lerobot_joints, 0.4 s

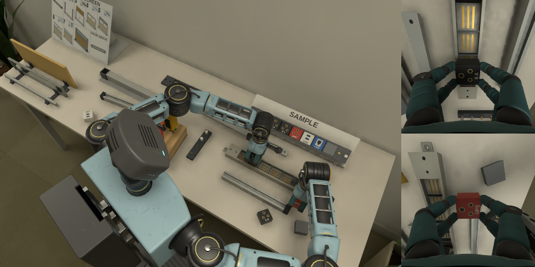R joints 85 59 -92 100 -93 85 26, 483 -280 810, -1 0 -100, -96 -26 0, 37, tips 19 -26 130, 19 27 131, -19 27 131, -19 -26 131. L joints 88 0 -99 62 -88 81 -102, 510 -46 795, -1 0 -100, -96 -27 1, 37, tips 19 26 130, 19 -27 131, -19 -27 131, -19 26 131. Torso joints 590. Base. Camera -32 -372 1902, 34 42 -84, 74 -67 -3
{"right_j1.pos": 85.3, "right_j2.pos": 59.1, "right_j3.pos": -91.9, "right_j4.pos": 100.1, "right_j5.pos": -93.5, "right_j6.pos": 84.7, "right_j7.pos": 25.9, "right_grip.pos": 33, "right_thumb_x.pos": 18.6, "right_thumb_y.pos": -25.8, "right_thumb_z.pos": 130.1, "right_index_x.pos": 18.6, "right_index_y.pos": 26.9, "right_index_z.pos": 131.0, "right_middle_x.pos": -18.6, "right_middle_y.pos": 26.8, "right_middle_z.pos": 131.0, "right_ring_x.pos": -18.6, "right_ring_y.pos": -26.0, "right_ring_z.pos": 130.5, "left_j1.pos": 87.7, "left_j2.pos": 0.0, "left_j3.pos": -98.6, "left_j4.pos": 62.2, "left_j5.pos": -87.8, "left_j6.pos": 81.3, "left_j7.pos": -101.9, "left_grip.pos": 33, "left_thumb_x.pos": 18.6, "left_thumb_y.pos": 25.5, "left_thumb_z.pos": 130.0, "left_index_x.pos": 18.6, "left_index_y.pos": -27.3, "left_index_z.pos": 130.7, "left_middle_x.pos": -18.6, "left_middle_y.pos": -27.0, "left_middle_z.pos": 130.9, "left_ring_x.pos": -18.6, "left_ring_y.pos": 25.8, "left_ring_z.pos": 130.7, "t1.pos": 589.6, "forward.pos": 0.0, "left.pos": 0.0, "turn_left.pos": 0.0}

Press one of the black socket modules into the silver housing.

{"right_j1.pos": 85.3, "right_j2.pos": 59.1, "right_j3.pos": -91.9, "right_j4.pos": 100.1, "right_j5.pos": -93.4, "right_j6.pos": 84.7, "right_j7.pos": 25.9, "right_grip.pos": 19, "right_thumb_x.pos": 18.6, "right_thumb_y.pos": 7.3, "right_thumb_z.pos": 114.1, "right_index_x.pos": 18.6, "right_index_y.pos": -24.0, "right_index_z.pos": 96.1, "right_middle_x.pos": -18.6, "right_middle_y.pos": -24.0, "right_middle_z.pos": 97.0, "right_ring_x.pos": -18.6, "right_ring_y.pos": 23.1, "right_ring_z.pos": 98.5, "left_j1.pos": 87.2, "left_j2.pos": -0.3, "left_j3.pos": -98.9, "left_j4.pos": 61.8, "left_j5.pos": -88.1, "left_j6.pos": 80.9, "left_j7.pos": -102.0, "left_grip.pos": 20, "left_thumb_x.pos": 18.6, "left_thumb_y.pos": -6.7, "left_thumb_z.pos": 116.0, "left_index_x.pos": 18.6, "left_index_y.pos": 23.6, "left_index_z.pos": 95.8, "left_middle_x.pos": -18.6, "left_middle_y.pos": 23.8, "left_middle_z.pos": 96.0, "left_ring_x.pos": -18.6, "left_ring_y.pos": -23.2, "left_ring_z.pos": 98.1, "t1.pos": 589.7, "forward.pos": -0.2, "left.pos": 0.2, "turn_left.pos": 0.0}
